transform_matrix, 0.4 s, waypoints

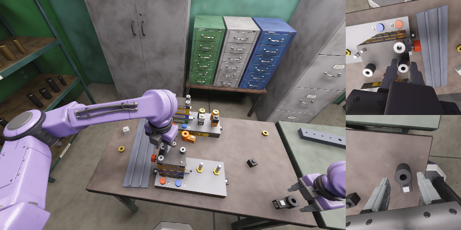R 288 -441 76, 0 0 -100, -98 -20 0, 54. L 390 63 204, 0 0 -100, 39 92 0, 26. Base. Camera 129 6 669, 67 5 -74, 8 -100 0
right matrix: 0.199 -0.980 -0.002 0.288 -0.980 -0.199 -0.004 -0.441 0.003 0.003 -1.000 0.076; gripper: 0.054
left matrix: -0.922 0.387 -0.002 0.390 0.387 0.922 0.001 0.063 0.003 0.000 -1.000 0.204; gripper: 0.026
base: 0.000 0.000 0.000

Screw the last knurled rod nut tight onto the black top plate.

right matrix: 0.199 -0.980 -0.002 0.288 -0.980 -0.199 -0.003 -0.441 0.003 0.003 -1.000 0.076
left matrix: -0.805 -0.594 -0.002 0.390 -0.594 0.805 -0.001 0.063 0.002 0.000 -1.000 0.209
